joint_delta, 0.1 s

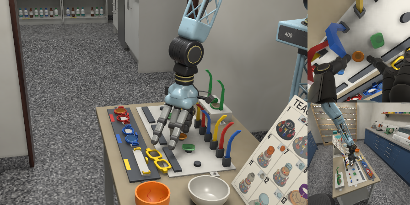R joints 2 52 3 105 -4 23 -26, 701 5 30, 1 1 -100, 87 49 1, 46, tips 0 -36 176, 30 125 157, 0 34 178, -30 125 157. Torso joints 664. Base. Camera 1350 908 630, -47 -78 -41, -86 50 3

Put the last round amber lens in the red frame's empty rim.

R499507499499500494501499t500500500i500499500m500500500r500499501 B500500500
